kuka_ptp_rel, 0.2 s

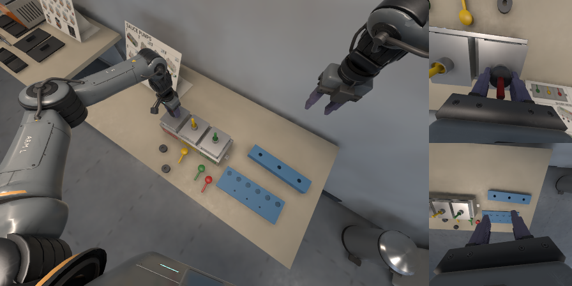R joints 126 20 -126 81 -74 36 -34, 570 -180 459, 1 0 -100, -2 -100 0, 46. L joints 76 42 -92 67 -75 -5 97, 561 351 169, 0 0 -100, 31 95 0, 43. Torso joints 505. Base. Head 19 69. Camera 213 18 863, 34 12 -93, 32 -95 0

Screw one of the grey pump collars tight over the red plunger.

R: PTP_REL {A1 -0.06, A2 0.02, A3 0.00, A4 0.04, A5 0.05, A6 -0.07, A7 0.04}
L: PTP_REL {A1 2.04, A2 -0.24, A3 -4.08, A4 0.57, A5 1.73, A6 2.02, A7 -21.48}
L: GRIP(33.1)
